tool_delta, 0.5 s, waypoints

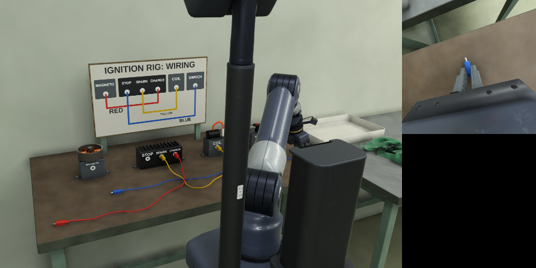R 440 671 1479, 31 94 15, 41 1 -91, 12. Base. Camera 688, 1 37 93, 100 -2 0

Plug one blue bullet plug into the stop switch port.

R506495471504500491488 B500500500
